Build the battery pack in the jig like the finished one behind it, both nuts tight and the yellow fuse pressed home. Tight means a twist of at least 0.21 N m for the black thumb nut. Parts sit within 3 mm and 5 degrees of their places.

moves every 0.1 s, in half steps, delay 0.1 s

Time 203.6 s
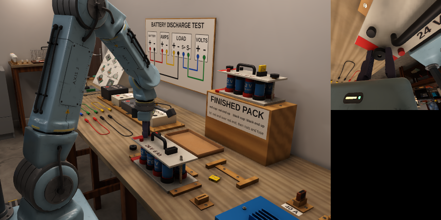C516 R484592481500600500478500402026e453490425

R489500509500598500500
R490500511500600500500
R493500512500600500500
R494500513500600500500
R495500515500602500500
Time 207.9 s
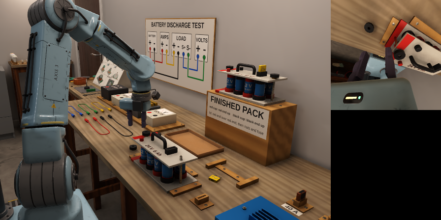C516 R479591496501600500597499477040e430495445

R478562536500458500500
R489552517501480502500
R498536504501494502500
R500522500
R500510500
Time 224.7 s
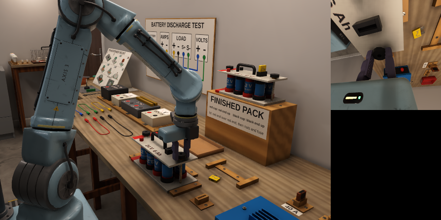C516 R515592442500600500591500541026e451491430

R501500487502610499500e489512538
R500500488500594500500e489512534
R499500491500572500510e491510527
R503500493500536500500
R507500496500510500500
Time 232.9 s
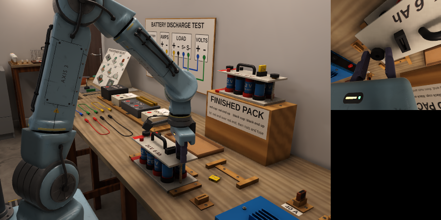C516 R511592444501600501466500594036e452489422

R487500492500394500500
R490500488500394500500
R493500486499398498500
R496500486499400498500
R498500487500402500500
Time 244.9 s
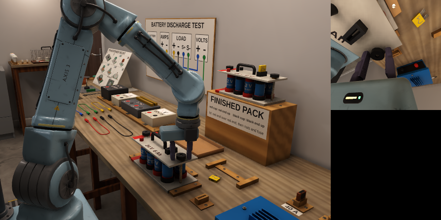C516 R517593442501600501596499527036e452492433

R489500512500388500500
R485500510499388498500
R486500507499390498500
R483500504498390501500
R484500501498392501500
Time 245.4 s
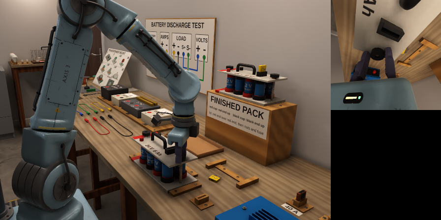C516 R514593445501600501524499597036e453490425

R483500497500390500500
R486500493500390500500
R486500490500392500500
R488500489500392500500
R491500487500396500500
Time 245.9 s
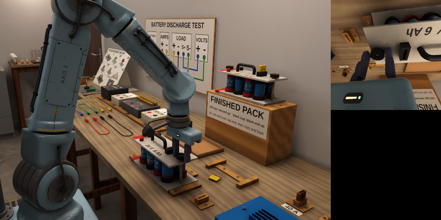C516 R510593443500600500429500570036e453488419

R496500486500398500497
R500500486500406500500
R502500489500420500484
R506500494500448500500
hold
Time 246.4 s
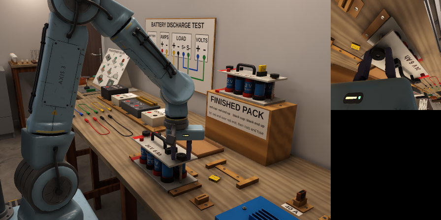C516 R509593440500600500401500489029e453488415

R502500503502518499500
R503500508502552499500
R504500509500576500500e497502517
R505500511500590500490
R505500511500600500500
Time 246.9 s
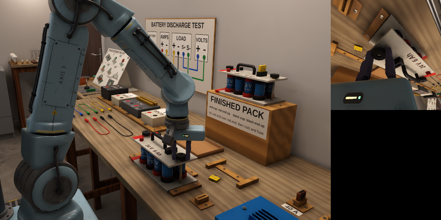C516 R509593441500600500401500513027e452488416

R508500512500606500500
R509500511500606500500
R512500507500608500500
R513500506500610500500
R514500503500610500500
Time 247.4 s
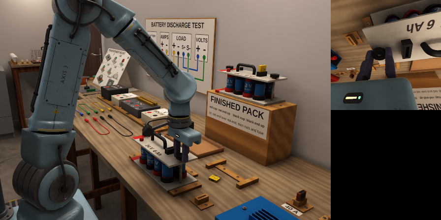C516 R511593443500600500454500589027e453489421

R514500500500612500500e499506527
R513500498500612500500e498506530
R511500495500610500500e499506527
R510500493502608499500e498506525
R509500492502604499500
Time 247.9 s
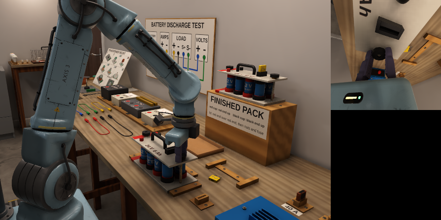C516 R514593443500600500553500585027e453490427

R506500491502590499500
R503500493502568499500
R502500496502544499500
R501500497500524500500
R502500499500510500500
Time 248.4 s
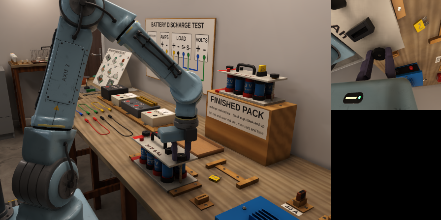C516 R516593441501600500596499528026e452492432

hold
hold
R502500499500520500500
R502500496500536500500
R502500496500536500500
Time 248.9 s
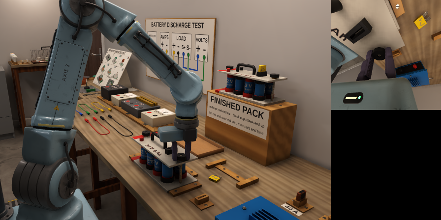C516 R516593441500600500598500519026e451492433

R502500499500528500500
R502500499500516500500
hold
hold
R506500501500502500511
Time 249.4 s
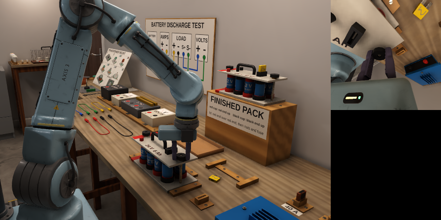C516 R516593440500600500600500500026e451492435

R510498501
hold
hold
hold
hold
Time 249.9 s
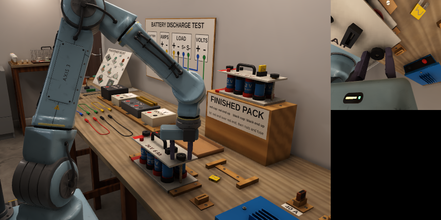C516 R517593440500600500600500499037e452493436

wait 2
R500496500
R500488500
R498476501500498500500
R496470505500492500500
R492470517500472500500
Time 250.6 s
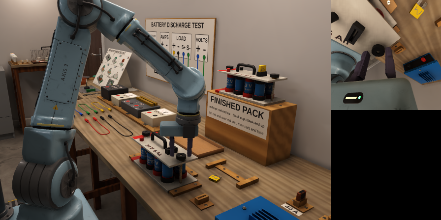C516 R517589440500600500600500501037e450492434

R485474531500450500500
R475480542500428500500
R469484551500414500500
R465484556500406500500
R463486553500406500500
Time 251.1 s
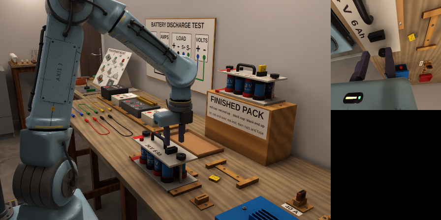C516 R511583451500600500582500557037e446489426

R462486551500406500500
R461488550500408500500
R460490548500406500500
R460492545500406500500
R461492542500406500500
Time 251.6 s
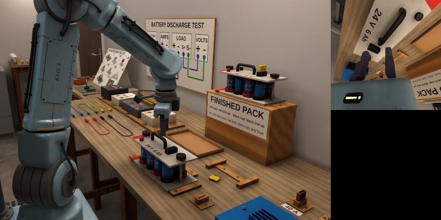C516 R500580464500600500507500600037e443487422

R460494541500406500500
R460498538500408500500
R461504535500408500500
R462508534500406500500
R464510533500404500500e493504514
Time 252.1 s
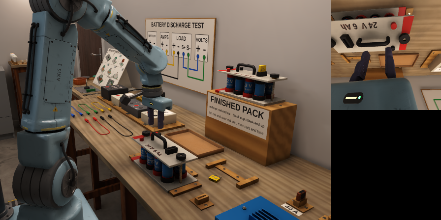C516 R489579475501600500427500569037e442487422

R466512532500406500500
R468514531500410500500
R476518525500422500500
R483520518500440500500
R489524512500462500500
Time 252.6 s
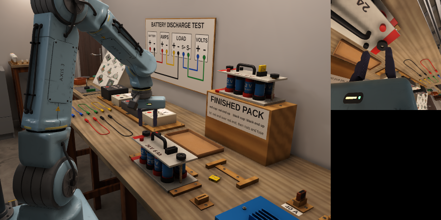C516 R481583483501600500400501494037e441488426

R496526505500484500500
R501522502
R500514500
R500506500
R500502500
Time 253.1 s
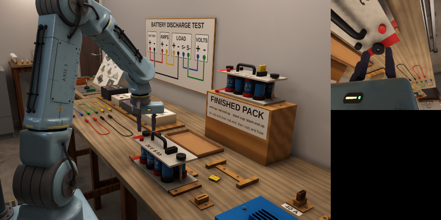C516 R480588484501600500402501483037e442489429

hold
hold
R500508500
R500516500
R500518500501500502500
R500516500501500502497
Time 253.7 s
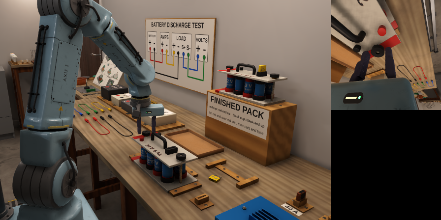C516 R480591484500600500401500483037e443490431

R503510501
R504504502500500500483
R506500501
R504500502500504500500
R503500505500528500500
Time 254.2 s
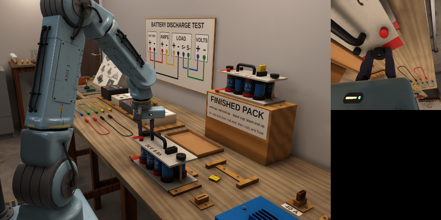C516 R481593484500600501401500483027e444490432

R503500508500556500500
R504500509500580500500
R505500511500596500490e484506520
R507500510500600500500e482506524
R507500510500602500500
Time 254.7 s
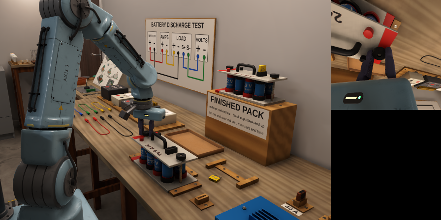C516 R482593486500600501411500546026e442491435

R508500509500602500500
R510500508500604500500
R510500505500602500500
R512500504500602500500
R513500501500602500500e477512527
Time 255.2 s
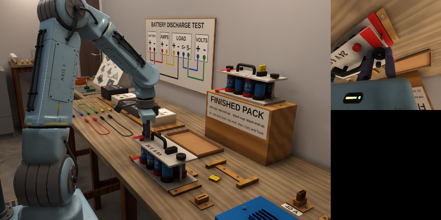C516 R484593488500600501486500599026e438493441

R512500500500598500500
R511500498500588500500
R508500497500572500500
R505500497500552500500
R502500499500534500500
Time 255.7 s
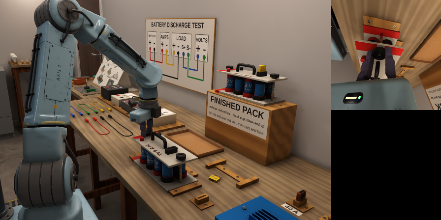C516 R487593488500600500560500580026e433496447

R502500499500518500500
R500500500
hold
hold
R502500503500502500511
R504498507
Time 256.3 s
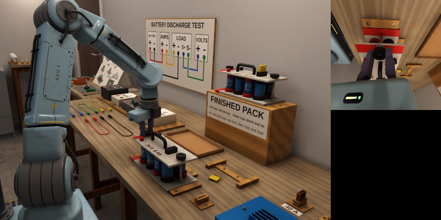C516 R487593487500600500568500574026e432496448

hold
hold
hold
hold
hold
R500492500
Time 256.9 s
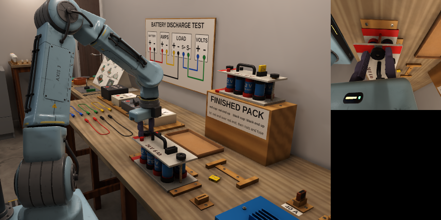C516 R487592488501600500568500573037e432497448

R502482499
R503466498500502500500
R510456493500506500500
R531456478498522497500
R556466458495542496500
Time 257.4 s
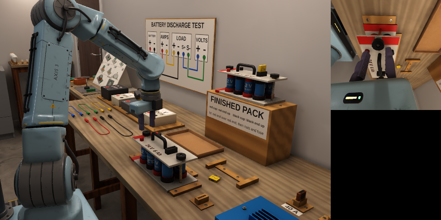C516 R489585487501600500571500570037e432495444

R582476439491564494500e513514527
R603488421487578494503
R609498415485584495503
R608508413486586497500
R597526418486580500500
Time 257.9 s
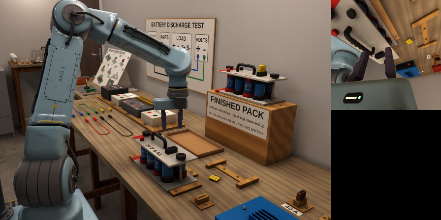C516 R514580468501599488599500512040e438499453

R591546424487576502500
R583566429489570502500
R574578435491562504500
R560574449491550504500
R544564462495540503500
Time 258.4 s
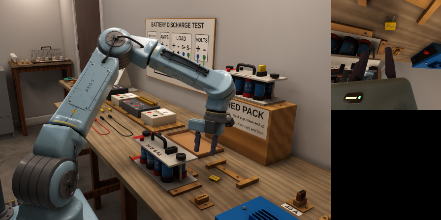C516 R537596448487597480585501448040e464518468

R524548477498522501500
R511534491500508500500
R502520499
R500510500
R498504501
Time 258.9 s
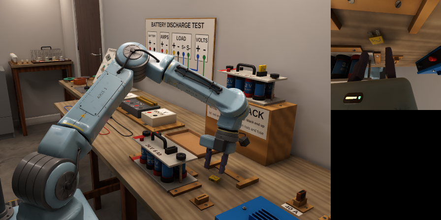C516 R542606444483597481577500436040e476528471

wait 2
R500500500
R500504500
R499518498498502501500
R498532497498504501500
R497534499
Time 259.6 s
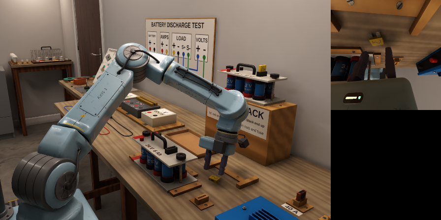C516 R541608444483597481576500436040e476529472

R497528502500502500479
R495516503
hold
R497498502
R499500503
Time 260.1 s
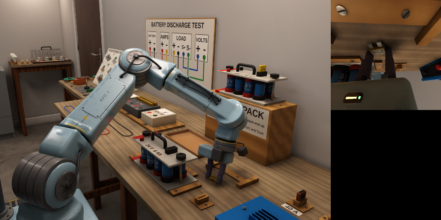C516 R540614444483597480575500434028e477532474

hold
hold
R502492499
R502484499
R501470497500496500500
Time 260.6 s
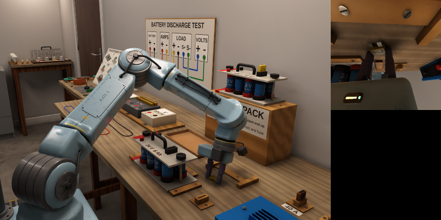C516 R540614445483597480575500434028e477532474

R502462492500490500500
R510464472500470500500
R517474453500450500500
R519490445500440500500
R518506447500442500500
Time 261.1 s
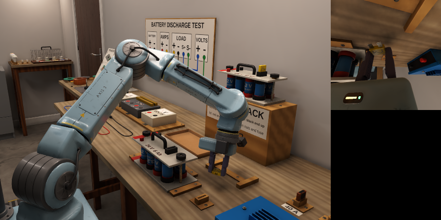C516 R543605439487597477588500452028e476525468

R513528465500462500500
R505542485499482498500
R501540497
R500526500e509518511
R499514498e504512507
